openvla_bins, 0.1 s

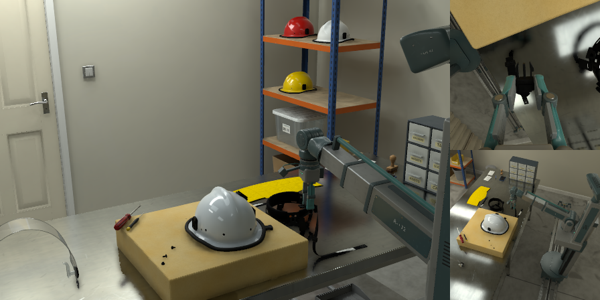R 285 181 1927, 2 96 30, -21 -29 94, 26. Camera 937, -2 -95 -30

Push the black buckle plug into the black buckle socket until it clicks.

118 137 130 129 130 127 0
